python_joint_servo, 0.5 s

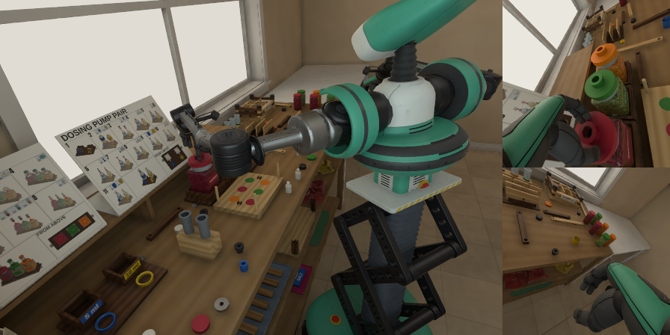R joints 37 77 -23 124 59 -81 49, 460 -326 208, 0 -1 -100, 98 -18 0, 32, tips 16 23 125, 23 70 126, 6 70 126, -10 40 66, -22 39 60. L joints 120 93 -113 91 101 -59 -21, 464 508 185, -1 0 -100, -96 28 1, 47, tips 15 -16 125, 24 -77 125, 6 -77 125, -10 -41 61, -21 -40 55. Torso joints 307. Base. Camera -565 710 670, 81 -32 -48, -42 -90 -10
right.servo_j([0.650, 1.338, -0.404, 2.168, 1.026, -1.419, 0.847])
right.gripper.move(0.032)
right.move_thumb(0.016, 0.023, 0.125)
right.move_index(0.023, 0.070, 0.126)
right.move_middle(0.006, 0.070, 0.126)
right.move_ring(-0.010, 0.040, 0.066)
right.move_little(-0.022, 0.039, 0.060)
left.servo_j([2.099, 1.621, -1.981, 1.590, 1.769, -1.028, -0.368])
left.gripper.move(0.047)
left.move_thumb(0.015, -0.016, 0.125)
left.move_index(0.024, -0.077, 0.125)
left.move_middle(0.006, -0.077, 0.125)
left.move_ring(-0.010, -0.041, 0.061)
left.move_little(-0.021, -0.040, 0.055)
torso.move(0.307)
base.move(0.000, 0.000, 0.000)

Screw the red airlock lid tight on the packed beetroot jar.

right.servo_j([0.651, 1.336, -0.405, 2.166, 1.024, -1.420, 0.846])
right.move_little(-0.021, 0.039, 0.059)
left.servo_j([1.997, 1.587, -1.899, 1.863, 1.030, -1.262, 1.060])
left.move_index(0.023, -0.077, 0.125)
left.move_middle(0.006, -0.076, 0.125)
left.move_ring(-0.010, -0.041, 0.065)
left.move_little(-0.022, -0.040, 0.059)
